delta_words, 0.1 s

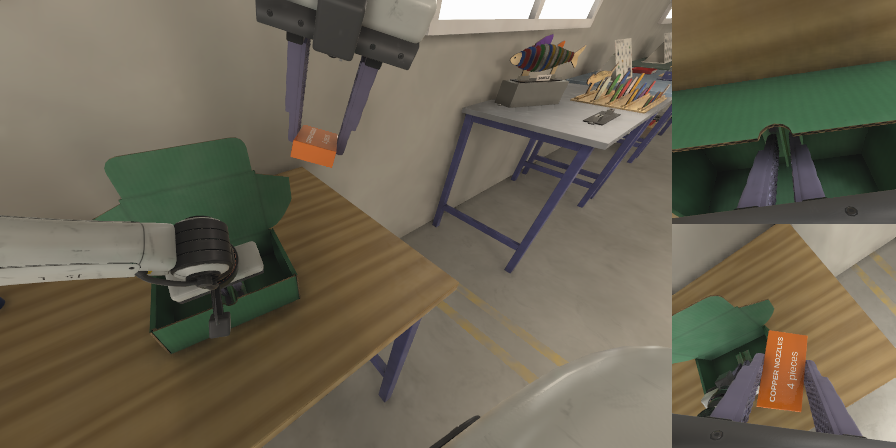R -22 116 321, -21 89 40, 97 25 -6, 49. L -217 431 325, -24 86 44, -88 0 -48, 14. Base. Camera 456, 0 63 78, 100 0 0

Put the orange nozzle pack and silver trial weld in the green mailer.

R right 0 close 10 L up 11 B500500500
